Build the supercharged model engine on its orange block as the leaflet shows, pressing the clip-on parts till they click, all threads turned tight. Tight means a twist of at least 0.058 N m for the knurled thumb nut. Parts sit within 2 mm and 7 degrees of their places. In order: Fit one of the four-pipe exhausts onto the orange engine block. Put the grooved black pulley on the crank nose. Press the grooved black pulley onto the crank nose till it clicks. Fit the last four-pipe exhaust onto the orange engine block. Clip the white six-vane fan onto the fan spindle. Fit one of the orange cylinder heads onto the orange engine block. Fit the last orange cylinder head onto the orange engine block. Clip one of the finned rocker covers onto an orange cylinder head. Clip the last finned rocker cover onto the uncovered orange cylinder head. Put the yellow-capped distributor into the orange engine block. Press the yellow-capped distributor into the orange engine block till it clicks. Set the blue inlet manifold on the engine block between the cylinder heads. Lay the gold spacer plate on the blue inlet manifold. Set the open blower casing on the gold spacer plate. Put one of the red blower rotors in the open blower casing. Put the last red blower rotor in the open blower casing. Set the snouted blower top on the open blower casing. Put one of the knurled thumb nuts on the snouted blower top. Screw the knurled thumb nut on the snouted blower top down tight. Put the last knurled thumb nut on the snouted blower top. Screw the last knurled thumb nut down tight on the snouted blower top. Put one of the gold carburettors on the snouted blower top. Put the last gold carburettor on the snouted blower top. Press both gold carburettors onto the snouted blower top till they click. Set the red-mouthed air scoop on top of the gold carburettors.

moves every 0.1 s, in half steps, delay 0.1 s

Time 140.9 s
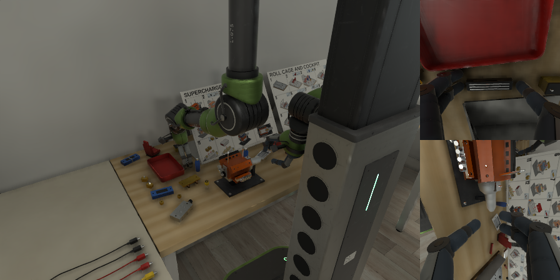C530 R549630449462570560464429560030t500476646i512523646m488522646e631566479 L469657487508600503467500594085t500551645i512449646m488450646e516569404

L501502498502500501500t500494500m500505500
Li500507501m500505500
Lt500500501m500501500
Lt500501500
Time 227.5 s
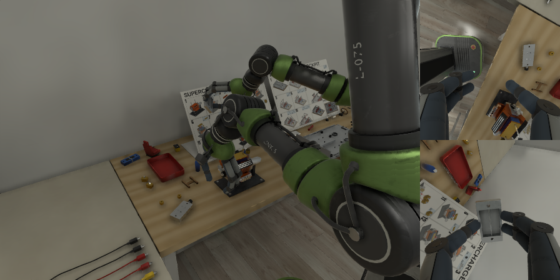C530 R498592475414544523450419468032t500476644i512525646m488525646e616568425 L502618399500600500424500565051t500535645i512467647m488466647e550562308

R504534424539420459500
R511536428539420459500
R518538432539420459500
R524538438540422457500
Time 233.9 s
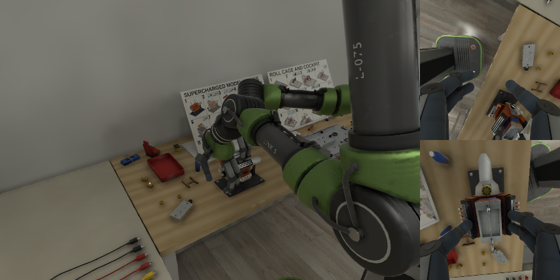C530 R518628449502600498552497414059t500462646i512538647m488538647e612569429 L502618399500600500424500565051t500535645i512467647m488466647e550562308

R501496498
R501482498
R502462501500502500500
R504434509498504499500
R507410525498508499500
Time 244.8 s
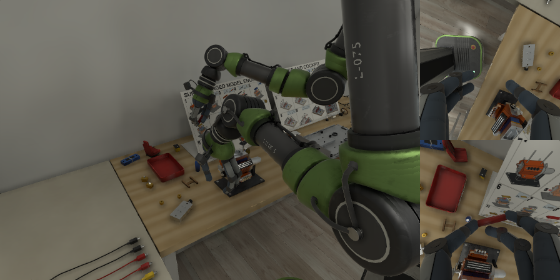C530 R486611481489595529559482579025t500473645i512532647m488498642e580566441 L502618399500600500424500565051t500535645i512467647m488466647e550561308

R461486376453534488500
R480486405465522490500
R492490441479512494500
hold
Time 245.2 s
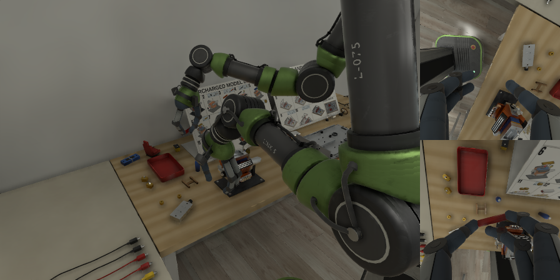C530 R478609460499600504574498567025t500473645i512532647m488498642e572564441 L502618399500600500424500565051t500535645i512467647m488466647e550561308

hold
hold
hold
B499500499
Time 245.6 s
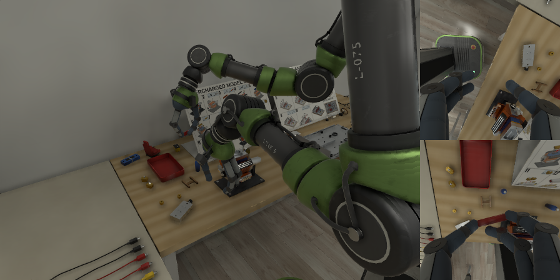C530 R477609458500600500575500566025t500473645i512532647m488498642e572564441 L502618399500600500424500565051t500535645i512467647m488466647e550561308

B494504491
B485512475
B474521458
B466528444
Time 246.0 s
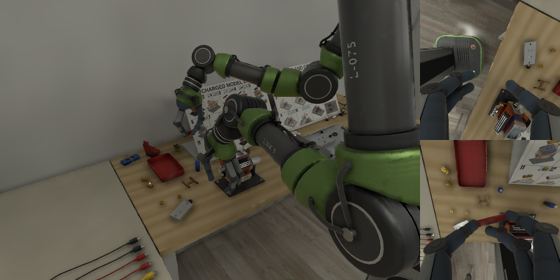C530 R482610459500600500578500562025t500473645i512532647m488498642e575564438 L504619399500600500427500569051t500535645i512467647m488466647e549561306

B460533435
B458535430
B459534432
B464530439
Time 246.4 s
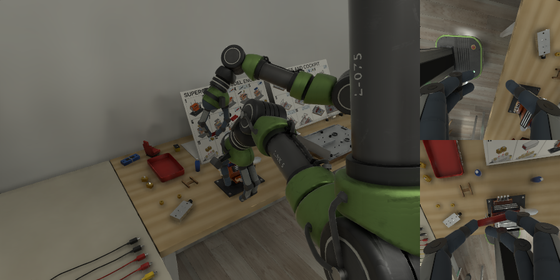C530 R504609453500600501588500547025t500473645i512532647m488498642e590564419 L514618391500600500442499581051t500535645i512467647m488466647e541561293

B471524452
B481516468
B492507485
hold
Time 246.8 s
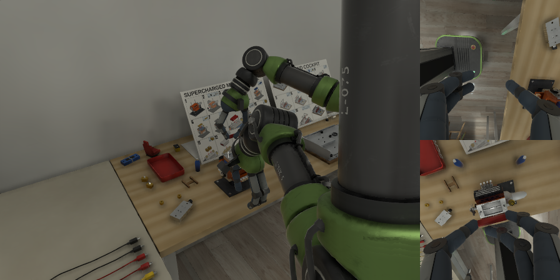C530 R517609449500600501594500535025t500473645i512532647m488498642e599564402 L519618386500600501452499588051t500535645i512467647m488466647e533562285

hold
hold
hold
hold
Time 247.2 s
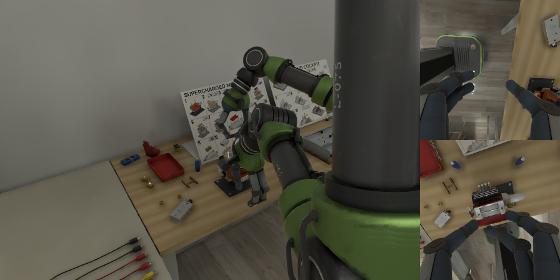C530 R517610451500600500594500535025t500473645i512532647m488498642e600564401 L519619388500600500452500588051t500535645i512467647m488466647e532562285

hold
hold
hold
hold
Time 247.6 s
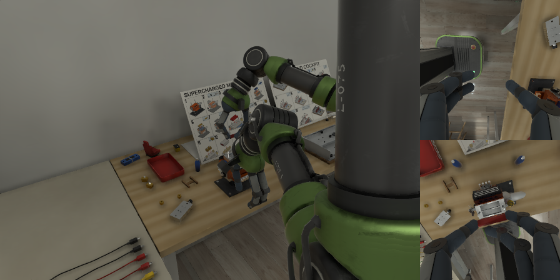C530 R517609450500600501594500535025t500473645i512532647m488498642e600564401 L519618387500600500452500588051t500535645i512467647m488466647e532561285

hold
hold
hold
R501528496501500498500
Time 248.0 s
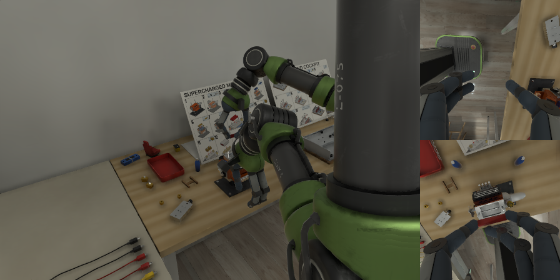C530 R517609450500600500594500535025t500473645i512532647m488498642e600564401 L519618387500600500452500588051t500535645i512467647m488466647e532561285

R501556498501500496500
R501574498
R502572501
R502550499
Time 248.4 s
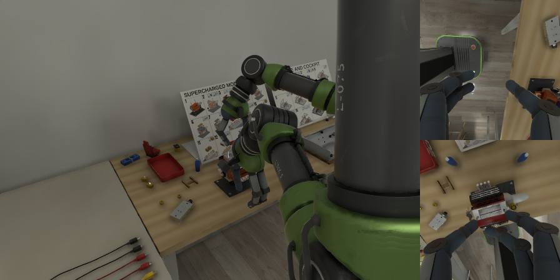C530 R517618450502600501594498535025t500473645i512532647m488498642e599564401 L519618387500600500452500588051t500535645i512467647m488466647e532561285

hold
R502510499502500501500
hold
hold
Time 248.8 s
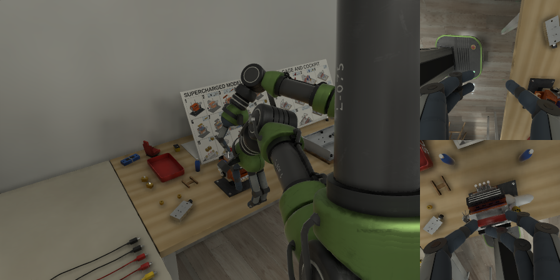C530 R517622450502600501594498535025t500473645i512532647m488498642e599564401 L519618387500600500452500588051t500535645i512467647m488466647e532561285

hold
R497500497
R493502494499500502500
R493504494
hold
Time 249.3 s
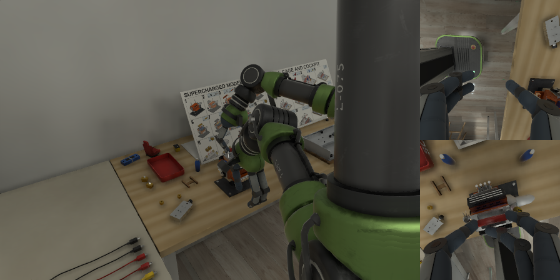C530 R516622450502600501594498535025t500473645i512532647m488498642e599564401 L519618387500600500452500588051t500535645i512467647m488466647e532561285

R499506498
R501508498
R502508499
R502508499
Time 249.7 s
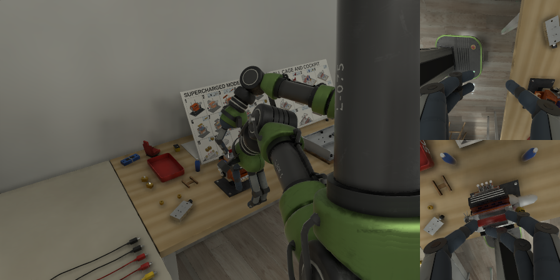C530 R516624450501600501594499535025t500473645i512532647m488498642e599563401 L519618387500600500452500588051t500535645i512467647m488466647e532561285

R502508499
R502510499
hold
hold
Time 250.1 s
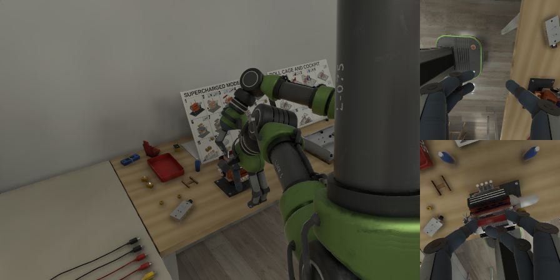C530 R516625450501600501594499535025t500473645i512532647m488498642e599563401 L519618387500600500452500588051t500535645i512467647m488466647e532561285

hold
Rt500508499i500483496
hold
Rt500504499i500492498
Rt500500499i500500501
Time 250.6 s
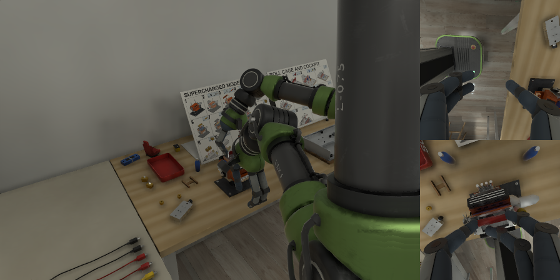C530 R516625450501600501594499535025t500473645i512532647m488498642e599563401 L519618387500600500452500588051t500535645i512467647m488466647e532561285

Rt500499500i500502500m500502500
Rt500497500i500503500m500503500
Rt500497500i500504500m500505500
Rt500491500i500508500m500514502
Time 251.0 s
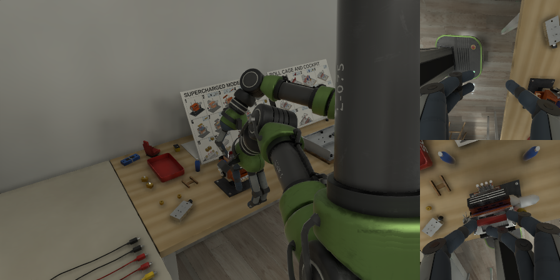C530 R516625450501600501594499535029t500471645i512534647m488500642e599563401 L519618387500600500452500588051t500535645i512467647m488466647e532561285

Rt500487501i500511500m500526504
Rt500488501i500512500m500528504
Rt500497500i500510499m500522502
Rt500504500i500504500m500513501
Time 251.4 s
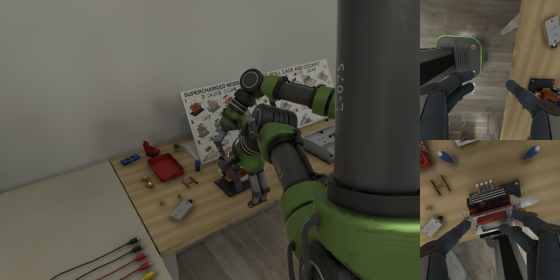C530 R516625450501600501594499535062t500458645i512546647m488528646e599563401 L519618387500600500452500588051t500535645i512467647m488466647e532561285

Ri500496500m500509501
Ri500491500m500507500
R502492501i500490500m500506500
R502478501i500492500m500505500
